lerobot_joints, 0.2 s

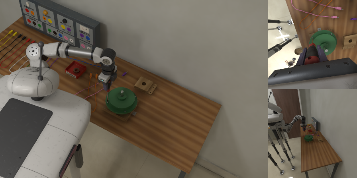R joints -45 113 66 122 57 96 15, 557 -146 223, 0 0 -100, 99 -16 0, 32. Torso joints 552. Base. Camera -461 -525 1569, 61 14 -78, 32 -94 8
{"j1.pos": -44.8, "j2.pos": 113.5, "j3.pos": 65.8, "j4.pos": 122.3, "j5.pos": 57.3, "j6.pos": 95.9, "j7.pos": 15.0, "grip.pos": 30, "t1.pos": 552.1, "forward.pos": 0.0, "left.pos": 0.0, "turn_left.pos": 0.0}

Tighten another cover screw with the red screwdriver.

{"j1.pos": -45.0, "j2.pos": 114.0, "j3.pos": 65.8, "j4.pos": 122.3, "j5.pos": 57.0, "j6.pos": 95.6, "j7.pos": -16.3, "grip.pos": 1, "t1.pos": 551.5, "forward.pos": -0.1, "left.pos": 0.0, "turn_left.pos": 0.0}
